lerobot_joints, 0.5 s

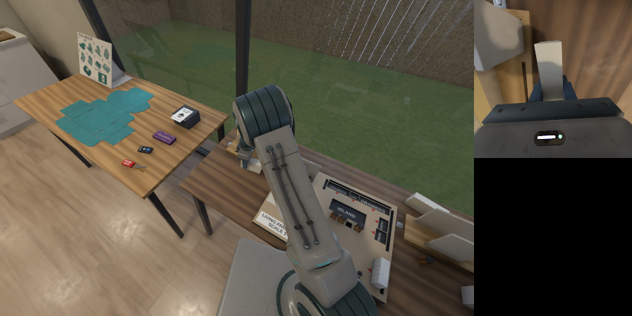R joints -46 48 -20 96 23 39 110, 521 290 74, 0 0 -100, -99 10 0, 32. Torso joints 551. Base. Camera -4 173 777, 60 19 -78, 30 -95 0
{"j1.pos": -46.1, "j2.pos": 48.4, "j3.pos": -19.6, "j4.pos": 96.5, "j5.pos": 23.4, "j6.pos": 38.9, "j7.pos": 110.2, "grip.pos": 29, "t1.pos": 551.1, "forward.pos": 0.0, "left.pos": 0.0, "turn_left.pos": 0.0}

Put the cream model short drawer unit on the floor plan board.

{"j1.pos": -39.2, "j2.pos": 32.5, "j3.pos": -17.9, "j4.pos": 100.9, "j5.pos": 13.0, "j6.pos": 48.4, "j7.pos": 85.5, "grip.pos": 18, "t1.pos": 551.1, "forward.pos": 0.0, "left.pos": 0.0, "turn_left.pos": 0.0}
